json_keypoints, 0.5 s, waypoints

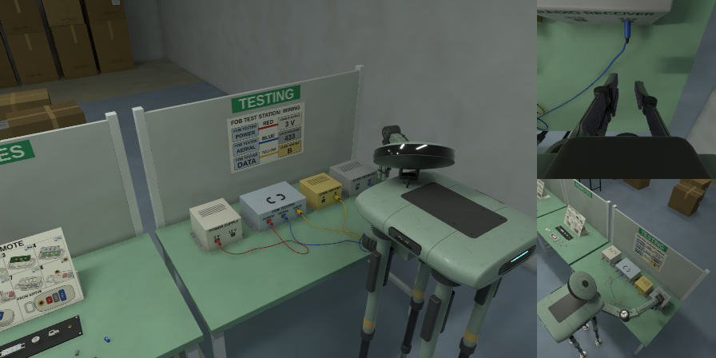R 647 -457 950, 1 0 -100, 1 -100 0, 27. Base. Camera -576 972 1966, 75 -44 -50, -52 -86 -2
{"arm": {"points": [645.4, -457.1, 1070.3, 646.3, -433.6, 950.3, 646.8, -480.5, 950.3]}, "base": [0.0, 0.0, 0.000]}

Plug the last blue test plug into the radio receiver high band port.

{"arm": {"points": [591.5, -456.0, 1113.1, 592.0, -432.5, 993.0, 592.6, -480.2, 993.2]}, "base": [0.1, 0.2, 0.000]}
